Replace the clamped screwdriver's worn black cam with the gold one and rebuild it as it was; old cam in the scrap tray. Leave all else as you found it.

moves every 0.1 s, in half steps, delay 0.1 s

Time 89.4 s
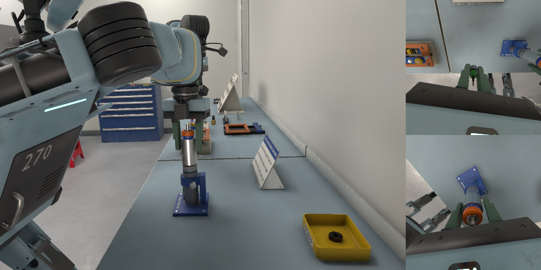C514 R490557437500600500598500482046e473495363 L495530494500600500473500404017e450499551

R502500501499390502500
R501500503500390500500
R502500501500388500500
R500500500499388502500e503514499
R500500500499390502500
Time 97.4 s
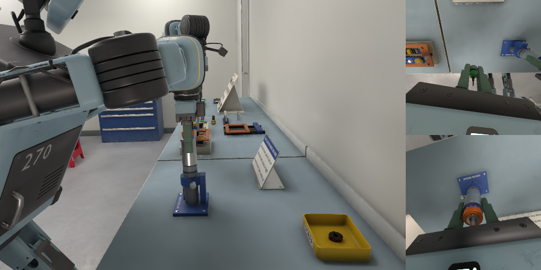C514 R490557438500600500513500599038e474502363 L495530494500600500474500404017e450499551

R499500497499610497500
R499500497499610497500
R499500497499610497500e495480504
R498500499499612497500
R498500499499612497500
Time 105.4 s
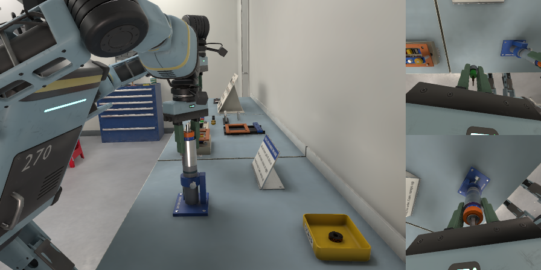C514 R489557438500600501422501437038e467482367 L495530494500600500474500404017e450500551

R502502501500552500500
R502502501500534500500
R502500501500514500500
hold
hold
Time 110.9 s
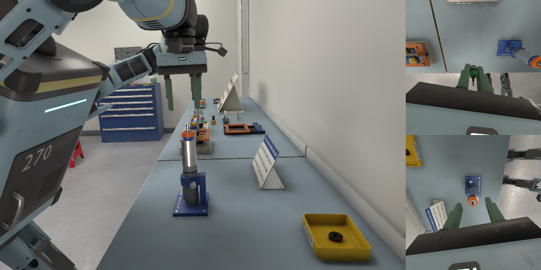C514 R489528428501600500402501478052e458466358 L495530487500600500474500404017e454498548

R492496400499464502500e508538397 L491502411
R491496402500462500500e497536401 L490502408
R491496402500462500500 L490500408
R492496400499464502500 L490500408e541474433
R491496402499464502500 L489504410e537476431
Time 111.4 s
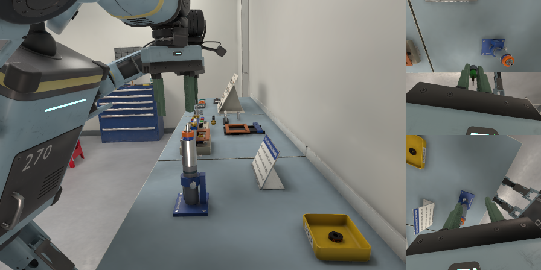C514 R486527401501600500416501446052e457474329 L492530462500600500473501404017e466492533

R491496407500464500500 L492508414e534482432
R493496428500472500500 L493516428e529492443
R495498450499482502500 L494522444
R499500477497490501500 L497518464
R500500496 L499512481
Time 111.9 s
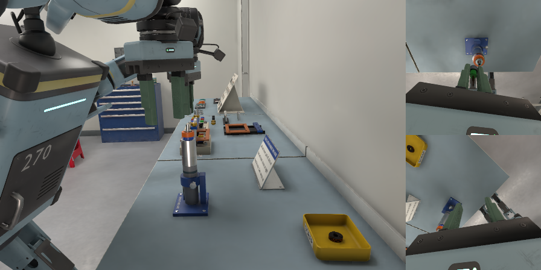C514 R484526379500600501434501425052e449480311 L490533441500600500473501404017e475488516

L499506493
L499502497
hold
hold
L499508502
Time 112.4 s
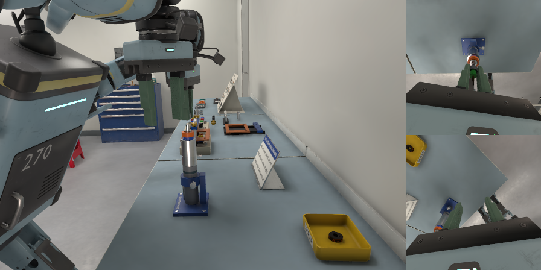C514 R484526378500600500436500424052e449480311 L490535438500600500473500404017e476488514

R500500500 L499514502
L500516500
L500512500
L500512500
L502510501
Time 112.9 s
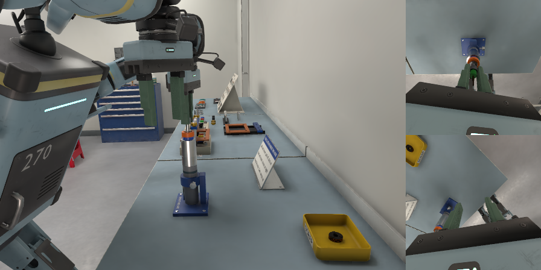C514 R484526378500600500436500424052e449480311 L490538438500600500473500404017e477490514

L500506500
L500502500
hold
hold
L500506500
L500512500
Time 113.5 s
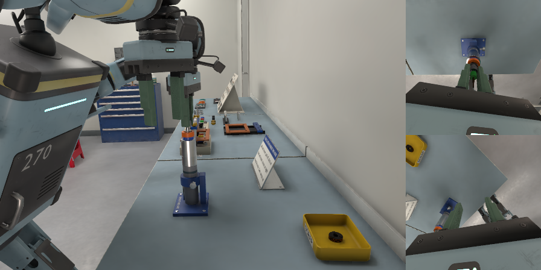C514 R484526378500600500435500424052e449480311 L490539438500600500473500404017e477490514

L500516500
L500516500
L500514500
L500520500
L500526500
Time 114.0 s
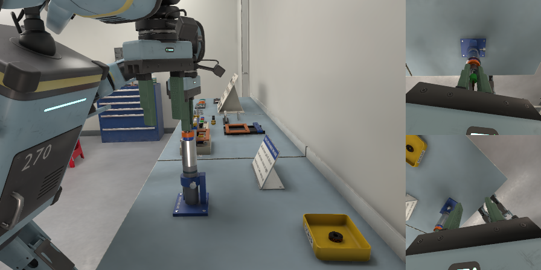C514 R484526378500600500435500424052e449480311 L490542438501600500473500404017e477492514

L499528502
L499526502
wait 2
L500518500
L500510500e500500500
L500506500e499498502
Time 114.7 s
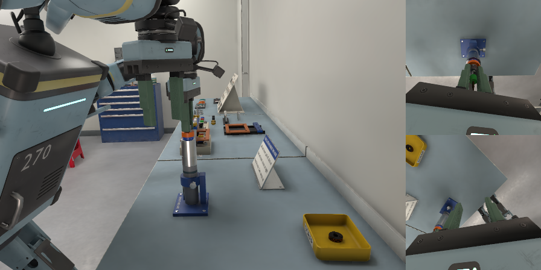C514 R484526378500600500435500424052e449480311 L490543438501600500474500404016e478492514

L500502500e499498502
L500498500e499498502
Le500500500
L500498500
hold
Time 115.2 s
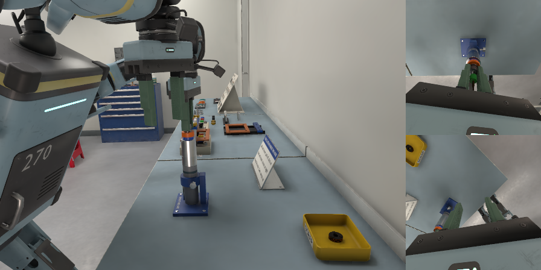C514 R484526378500600500435500424052e449480311 L490542438500600500473500404016e477491514

hold
L500492500
L500488500
L500498500
L500508500
L500508500
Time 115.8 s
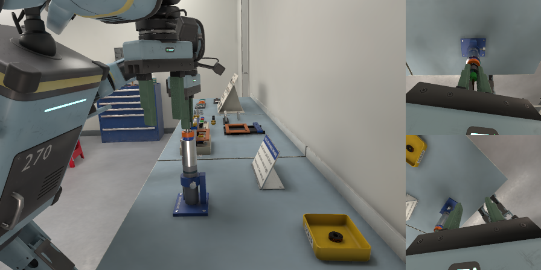C514 R484526378500600500435500424052e449480311 L490541438500600500473500404016e477491514

hold
hold
L500500500499500502510
L500500500499500502506
L502500501500500500500
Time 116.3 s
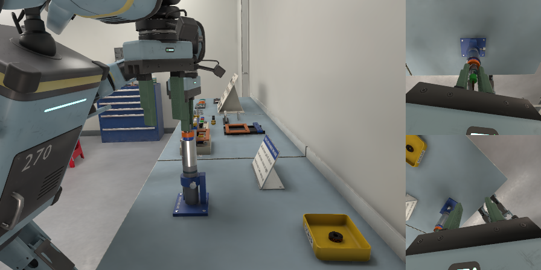C514 R484526378500600500435500424052e449480311 L490542438500600500473500404026e477492514

hold
hold
L500492500
L500484500
L500480500
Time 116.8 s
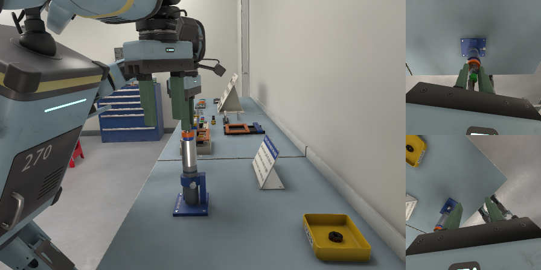C514 R484526378500600500435500424052e449480311 L490541438500600500473500404022e477491514

L498482499
L498488499
L500496500
hold
hold
L500500500500500500491
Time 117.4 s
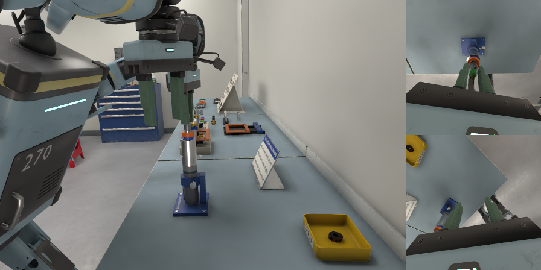C514 R484526378500600500435500424052e449480311 L490538438500600500473500404022e477490514

hold
hold
hold
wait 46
L500504500
L500510500
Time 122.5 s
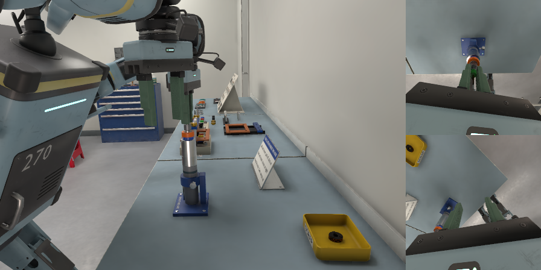C514 R484526378500600500435500424052e449480311 L490538438500600500473500404013e477490514

L500516500
L500518500
L500526500e501504503
L500532500
L500534500
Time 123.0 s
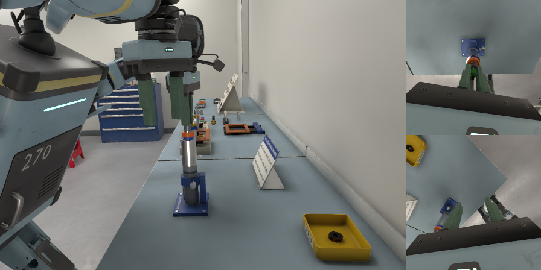C514 R484526378500600500436500424052e449480311 L490539438501600499473500404013e477490514

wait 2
L500524500
L500516500
L500506500
L500498500499500502509
L500496500500500500500
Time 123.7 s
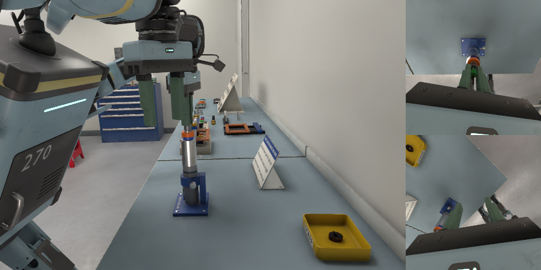C514 R484526378500600500435500424052e449480311 L490539438500600500473500404013e477490514

hold
hold
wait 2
L500502500
L500506500
L500512500
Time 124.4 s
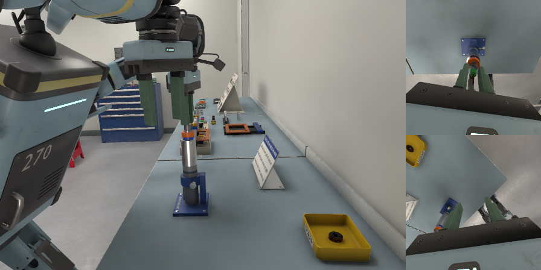C514 R484526378500600500435500424052e449480311 L490538438500600500473500404022e477490514

L500516500
L500514500
L500508500
hold
hold
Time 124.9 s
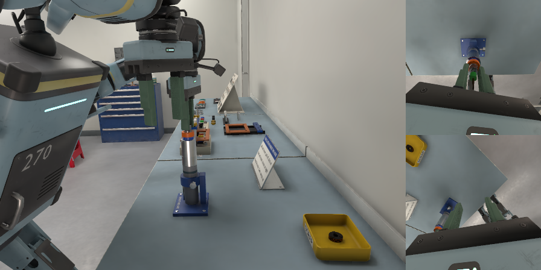C514 R484526378500600500435500424052e449480311 L490541438500600500473500404022e477491514

hold
L500500500500500500478
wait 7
L500498500
hold
hold
L500496500500500500510
L500496500500500500506
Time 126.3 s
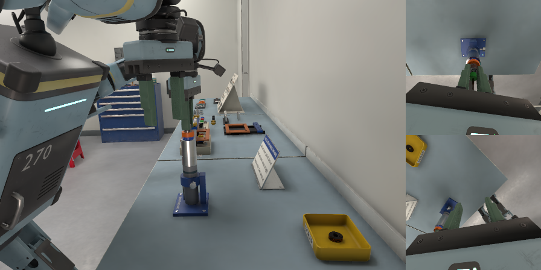C514 R484526378500600500435500424052e449480311 L490541438500600500473500404016e477491514

hold
hold
L500492500
L500472500
L500458500
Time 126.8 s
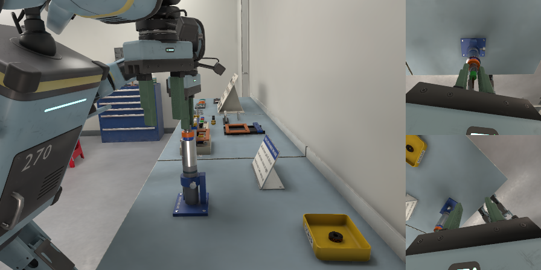C514 R484526378500600500435500424052e449480311 L490540438500600500473500404022e477491514

L500454500
L502466501
L502484501
hold
hold
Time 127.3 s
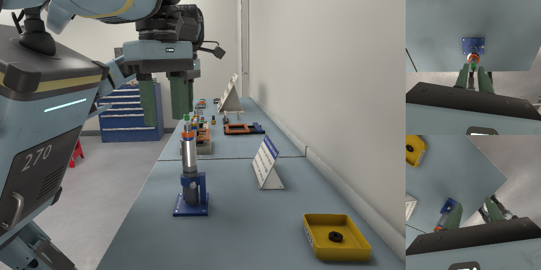C514 R484526378500600500435500424052e449480311 L490531439500600500474500404022e476487514

hold
L498500499500500500478
hold
hold
hold
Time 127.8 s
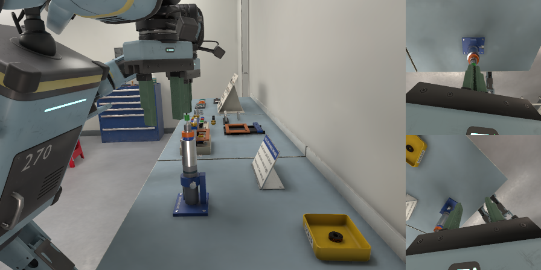C514 R484526378500600500435500424052e449480311 L490531438500600500474500404002e476487513

L500504500
L500510500
L500518500e499500502
L502520501
L502522501
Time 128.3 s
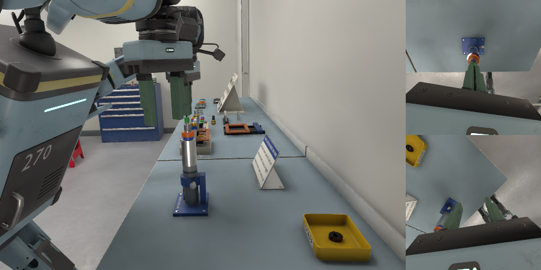C514 R484526378500600500435500424052e449480311 L490533438500600500473500404002e476487514

L502524501
L502532501
L502536501
L500534500
hold
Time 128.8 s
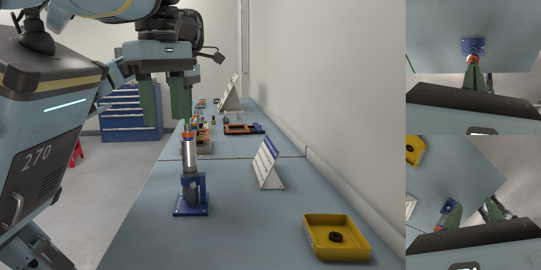C514 R484526378500600500435500424052e449480311 L490534438501600500474500404003e476488514

hold
L499522502
L499514502
L499506502
L500502500
L500500500
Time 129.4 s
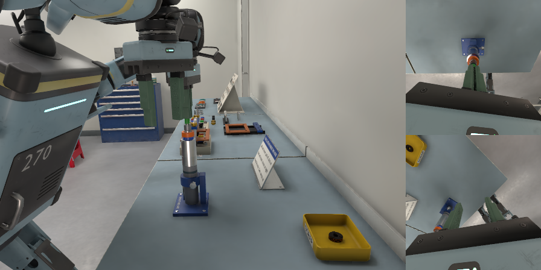C514 R484526378500600500435500424052e449480311 L490534438501600500474500404002e476488514

L500498500
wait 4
L500496500
hold
hold
L500500500
L500502500500500500520
hold
hold
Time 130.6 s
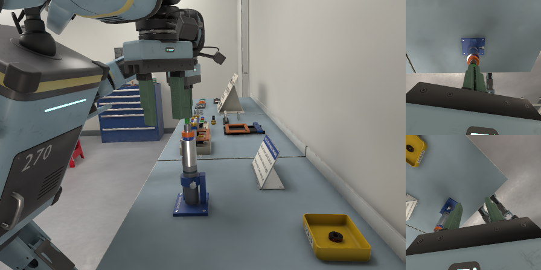C514 R484526378500600500435500424052e449480311 L490534438500600500474500404005e476488514

hold
hold
L499488502
L500472500500500500507
L500448500
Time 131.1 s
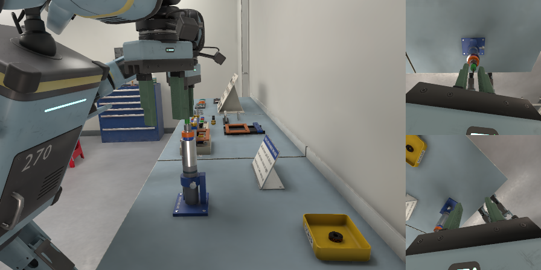C514 R484526378500600500435500424052e449480311 L490534438500600500473500404022e476488514

L501432507500500500508
L504438531e479474518
L506456553500500500503
L506474553
L503488536
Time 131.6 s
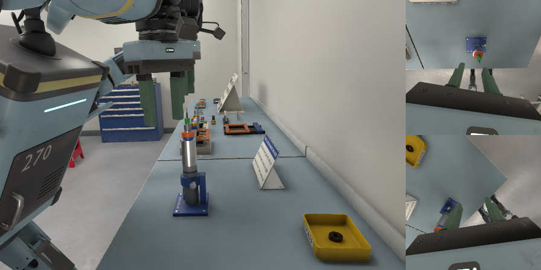C514 R484526378500600500435500424052e449480311 L491519444500600500474500404040e472482517

L503496515
L500498504
L500500500
hold
hold
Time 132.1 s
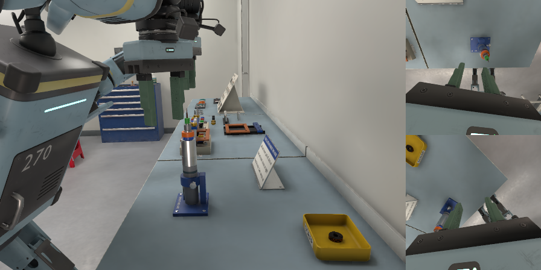C514 R484526378500600500435500424052e449480311 L491517449500600500473500404040e470483521

hold
L500502500
hold
L500502500
hold
hold
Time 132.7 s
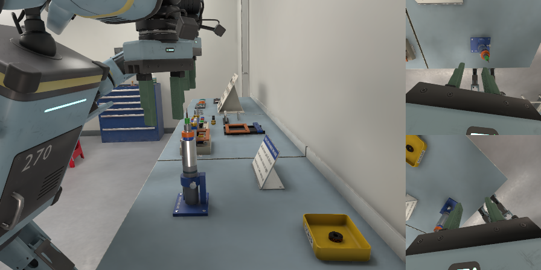C514 R484526378500600500435500424052e449480311 L491518449500600500473500404040e470483521

hold
hold
hold
hold
hold
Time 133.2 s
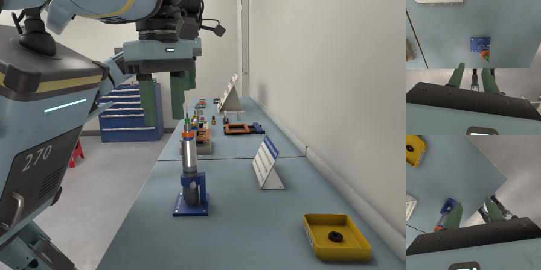C514 R484526378500600500435500424052e449480311 L491518449500600500473500404040e470483521

done
